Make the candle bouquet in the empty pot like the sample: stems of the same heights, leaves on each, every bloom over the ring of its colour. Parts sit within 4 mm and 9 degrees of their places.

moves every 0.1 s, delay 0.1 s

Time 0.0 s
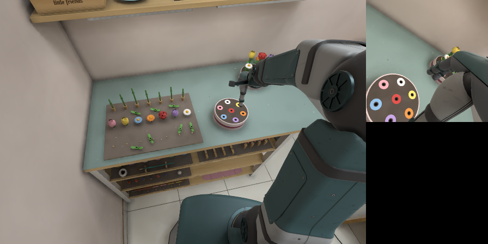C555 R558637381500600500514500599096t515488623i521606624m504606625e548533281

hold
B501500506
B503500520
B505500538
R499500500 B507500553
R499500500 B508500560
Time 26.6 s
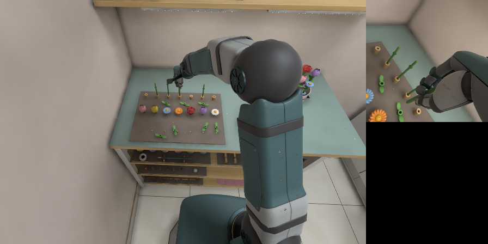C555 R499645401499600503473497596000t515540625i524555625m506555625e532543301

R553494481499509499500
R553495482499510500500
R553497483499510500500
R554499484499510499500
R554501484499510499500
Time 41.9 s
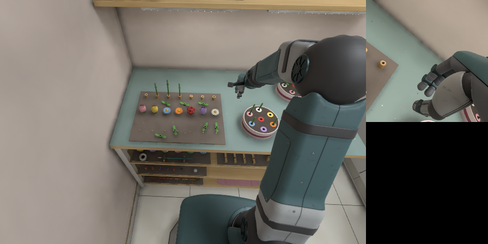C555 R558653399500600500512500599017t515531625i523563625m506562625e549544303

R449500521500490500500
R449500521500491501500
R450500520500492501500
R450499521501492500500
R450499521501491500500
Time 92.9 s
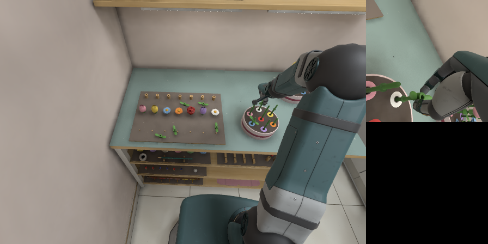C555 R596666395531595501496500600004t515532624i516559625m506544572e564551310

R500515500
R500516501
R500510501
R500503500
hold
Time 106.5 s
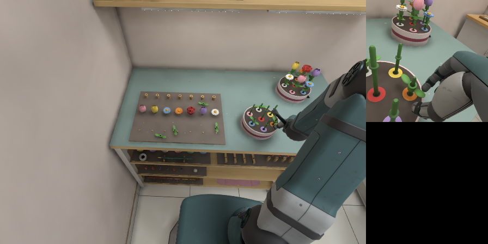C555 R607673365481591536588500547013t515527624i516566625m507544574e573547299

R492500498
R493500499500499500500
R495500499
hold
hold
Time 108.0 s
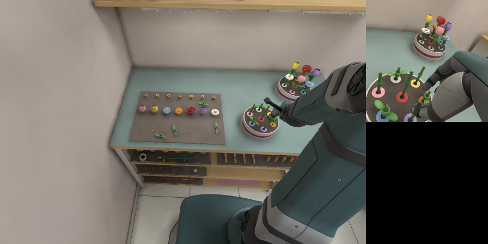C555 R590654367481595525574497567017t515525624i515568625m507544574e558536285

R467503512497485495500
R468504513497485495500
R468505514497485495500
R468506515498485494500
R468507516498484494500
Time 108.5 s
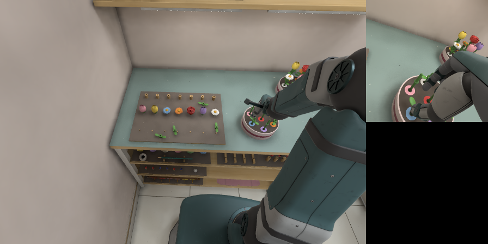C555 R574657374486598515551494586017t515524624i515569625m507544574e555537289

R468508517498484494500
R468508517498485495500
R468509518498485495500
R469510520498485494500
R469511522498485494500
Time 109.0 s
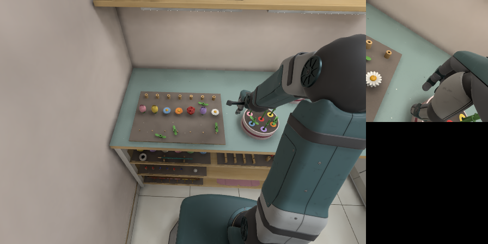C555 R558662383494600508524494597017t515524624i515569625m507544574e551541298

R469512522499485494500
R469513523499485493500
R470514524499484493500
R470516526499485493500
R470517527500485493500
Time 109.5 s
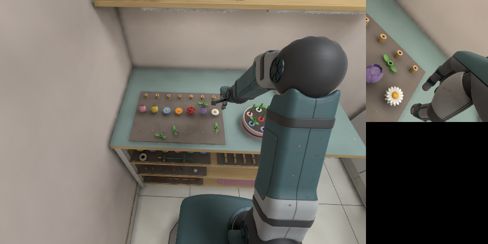C555 R543669396505600504495496600017t515524624i515569625m507544574e545549310

R470517527500486493500
R471517528500486493500
R473518528500487493500
R475518527500488494500
R480515522500490495500
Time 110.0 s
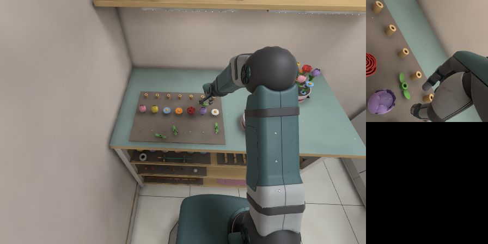C555 R529679411517598506469499595017t515524624i515569625m507544574e538562322

R486510516501493497500
R492505509
R497501502500499500500
hold
hold
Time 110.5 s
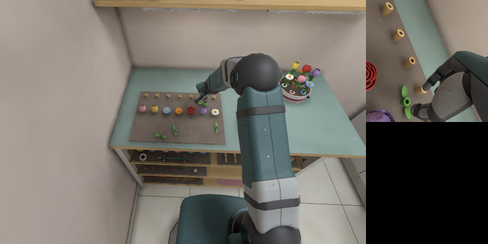C555 R526682416519598507463500593017t515524624i515569625m507544574e537566325

R501510500i500501500
R502520500
R502524500
R501521500501500500500
R501513499
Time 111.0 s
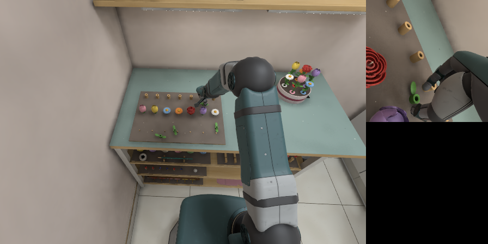C555 R526691416519598508463500593017t515524624i515569625m507544574e536571329

hold
hold
Rt500505500i500495500
hold
Rt500505500i500494500
Rt500505500i500494500
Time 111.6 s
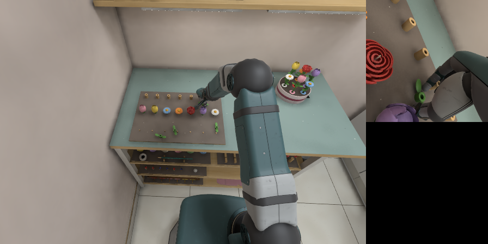C555 R526692415519598508463500593012t515528624i515566626m507544574e536572329

Rt500504500i501494500
Rt500504500i501494500
Rt500504500i501494500
Rt500502500
Rt500502499i500497499
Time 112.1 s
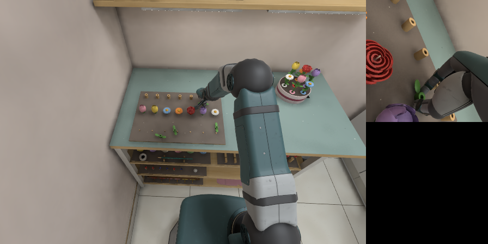C555 R526692415519598508463500593004t515533625i516559626m507544574e536572329

Rm500499499
Ri500499499m500499498
hold
hold
R502490499
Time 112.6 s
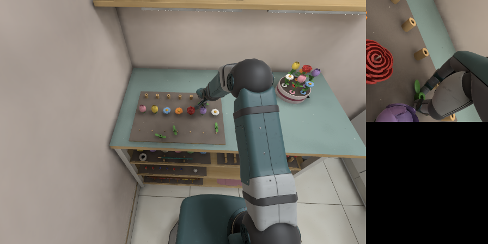C555 R526692415519598508463500593004t515532624i516559626m507543572e536572329

R507480497500501500500
R518474492500503500500
R529474487499505500500
R537474483499507500500
R540475481500508500500
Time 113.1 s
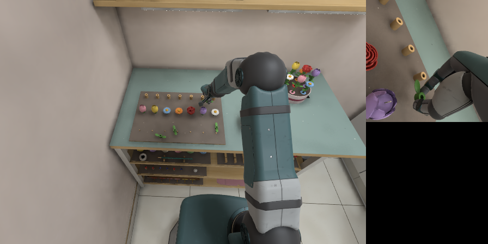C555 R535681411520598507468500595003t515533624i516559626m507543572e542561322

R542476481500508500500
R542477481500508500500
R543477481499508500500
R543476481499508500500
R543476481500508500500
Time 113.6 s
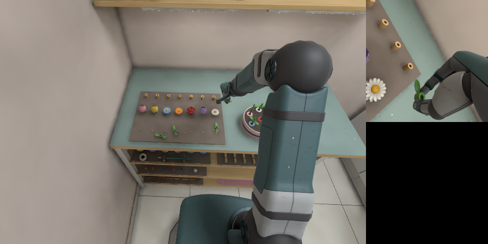C555 R557668400520598504483500599003t515533624i516559626m507543572e550549310

R543476481500509500500
R543477481499509500500
R541478482499508500500
R533483486500507499500
R524489489500505500500
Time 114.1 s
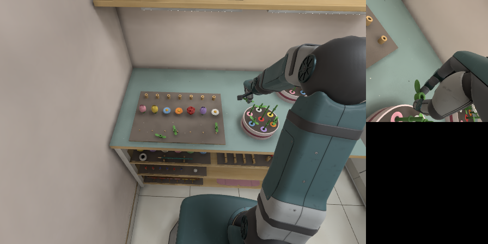C555 R578655391520598501499500600003t515533624i516559626m507543572e556542299

R514495494
hold
hold
hold
R501504500500500500500
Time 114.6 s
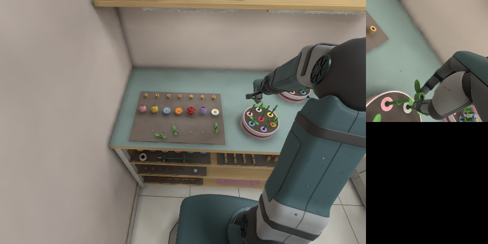C555 R583653388521598500502500600003t515533624i516559626m507543572e557541297

R501508500
R500510501
R500509500
R500509500
R500510500
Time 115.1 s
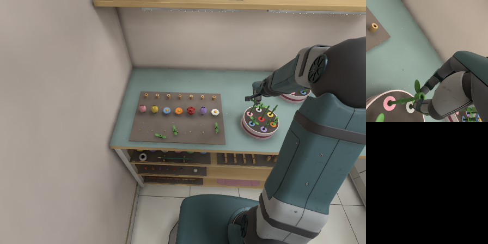C555 R583658388521598499502500600003t515533624i516559626m507543572e558543300

R500511500
R500513500
R501516500
R501516500
R500510500
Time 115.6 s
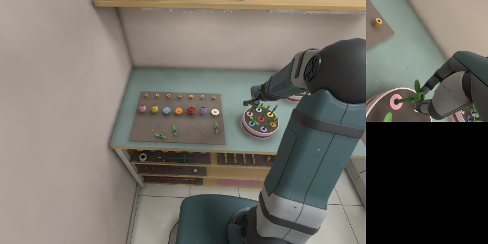C555 R583665389521598499502500600003t515533624i516559626m507543572e559546305

hold
R500500500
hold
hold
R500500500t500501500
Ri500499500
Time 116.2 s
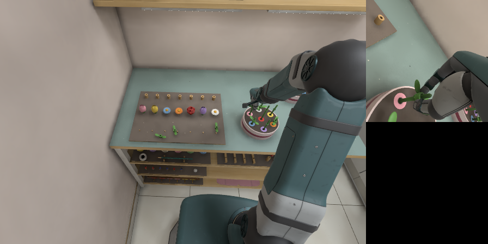C555 R583666389521598499502500600003t515533624i516559626m507543572e559547305

Rt500499500i500501500
Rt500497500i500503500
Rt500495500i499506500
Rt500494500i499507500m500500501
Rt500498500m500500502
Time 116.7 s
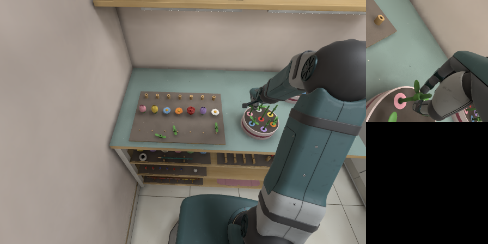C555 R583667389521598499502500600009t515529624i515563626m507543572e559547305

hold
hold
hold
R501500500
R505501500500501500500
R510502500500502500500
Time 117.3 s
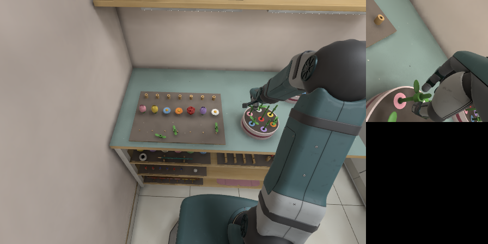C555 R584667389521598499503500600012t515528624i515566626m507543574e560547306

R511501503
R510500506500501500500
R508500508500501500500
R506500508
R503500508
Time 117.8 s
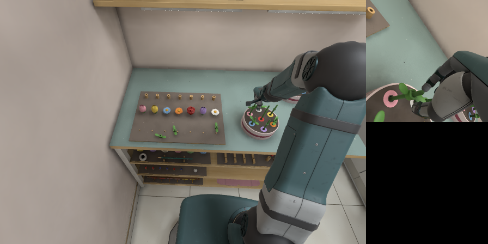C555 R589667392521598499505500600012t515528624i515566626m507543574e561549307

R501500509
R499500509500499500500
R498500508
hold
hold
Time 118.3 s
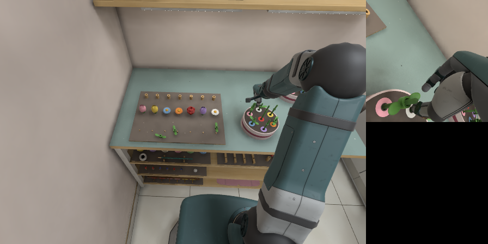C555 R588667396521598499504500600012t515528624i515566626m507543574e562551309

hold
R500488500
R499477500
R495473497502503502500
R490477494503505505500t500495500i500504500
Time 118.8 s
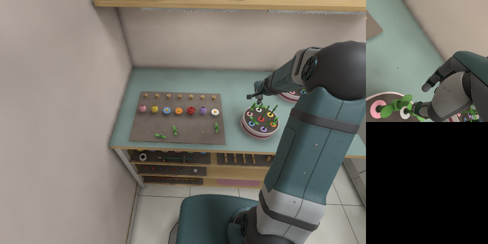C555 R587659395520598500506499600012t515528624i515566626m507543574e560547305

R486488491504507506500t500494500i500506500
R484500490505508507500
R484508490505508508500
R484510490505508508500
R483510490505508508500
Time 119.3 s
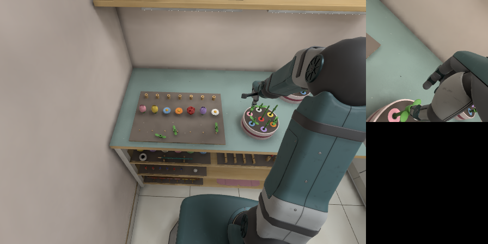C555 R579659390507600507521492598021t515522624i515572626m507543574e557543301

R483510490505508508500
R483510490505508509500
R483510490504508509500
R483509490504507508500
R483510490505507508500
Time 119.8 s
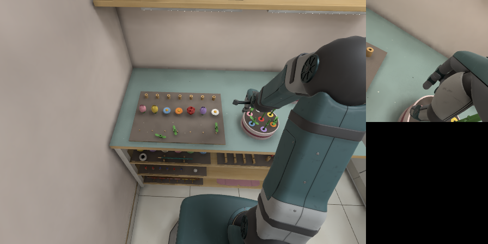C555 R569664385493599516536488593021t515522624i515572626m507543574e555543301

R484510490505507509500
R484510490504507509500
R483510490504506509500
R483510490504506509500
R484510490504506509500
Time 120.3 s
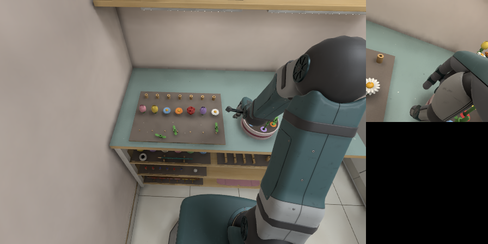C555 R560669380479594526549487586021t515522624i515572626m507543574e553545304

R484510490504506509500
R484510490504505509500
R484510490504505509500
R484510490504505510500
R484511490504505510500
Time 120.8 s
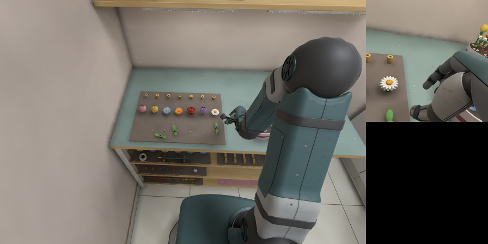C555 R551675375467587535560491579021t515522624i515572626m507543574e551548309

R484510490503505510500
R483510490503504510500
R484510491503504509500
R485511491503504509500
R487510492503503508500
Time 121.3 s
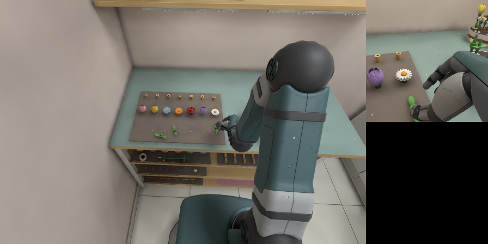C555 R542680370455578544567497574021t515522624i515572626m507543574e548554316

R490509494502502506500
R494505497501501504500
hold
hold
R500500500
R500501501
